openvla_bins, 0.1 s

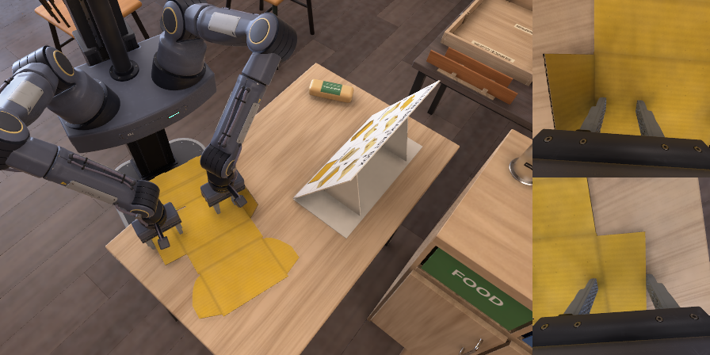R -277 164 1163, 3 51 86, -85 47 -25, 72. L -116 79 1216, 0 53 85, -85 45 -28, 45. Base. Camera 1086, 0 -53 -85

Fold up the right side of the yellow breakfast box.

128 126 124 128 128 128 163 128 128 128 128 128 128 103 128 128 128
